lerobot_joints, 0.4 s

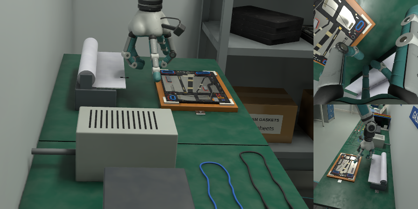R joints -25 63 85 1 33 27, 582 244 84, -2 0 -100, 100 -5 -2, 26, tips 0 -21 132, 111 -36 131, 12 17 132, -12 17 132, -113 -36 129. Torso joints 866. Base. Camera 503 1506 488, 4 -93 -37, -100 -6 6
{"j1.pos": -24.6, "j2.pos": 62.8, "j3.pos": 85.4, "j4.pos": 1.0, "j5.pos": 32.5, "j6.pos": 26.6, "grip.pos": 16, "thumb_x.pos": 0.0, "thumb_y.pos": -20.8, "thumb_z.pos": 132.5, "index_x.pos": 111.5, "index_y.pos": -36.2, "index_z.pos": 130.5, "middle_x.pos": 12.2, "middle_y.pos": 16.7, "middle_z.pos": 132.2, "ring_x.pos": -12.3, "ring_y.pos": 17.0, "ring_z.pos": 132.2, "little_x.pos": -112.9, "little_y.pos": -36.4, "little_z.pos": 129.2, "t1.pos": 866.0, "forward.pos": 0.0, "left.pos": 0.0, "turn_left.pos": 0.0}

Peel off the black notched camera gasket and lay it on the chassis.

{"j1.pos": -23.9, "j2.pos": 68.8, "j3.pos": 72.2, "j4.pos": 0.5, "j5.pos": 39.5, "j6.pos": 16.1, "grip.pos": 17, "thumb_x.pos": 0.0, "thumb_y.pos": -20.9, "thumb_z.pos": 132.5, "index_x.pos": 113.0, "index_y.pos": -36.3, "index_z.pos": 129.2, "middle_x.pos": 12.7, "middle_y.pos": 16.7, "middle_z.pos": 132.1, "ring_x.pos": -12.9, "ring_y.pos": 17.6, "ring_z.pos": 132.2, "little_x.pos": -113.1, "little_y.pos": -36.4, "little_z.pos": 129.5, "t1.pos": 866.1, "forward.pos": 0.0, "left.pos": 0.0, "turn_left.pos": 0.0}
